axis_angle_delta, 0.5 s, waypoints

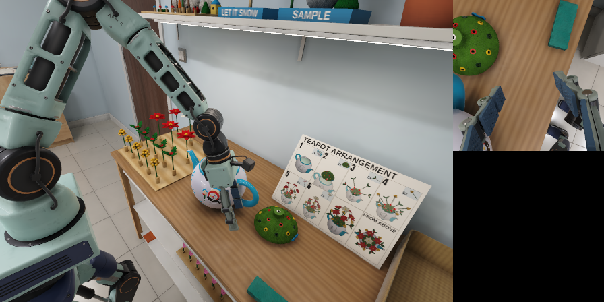R 440 -197 175, 13 -30 -95, -77 -63 10, 80. Base. Camera 136 -513 666, 54 65 -53, 78 -62 4

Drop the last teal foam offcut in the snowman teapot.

position: -2.7 -13.8 -11.0; rotation: -0.21 -0.32 -0.92 31.2
base: 0.0 0.0 0.0
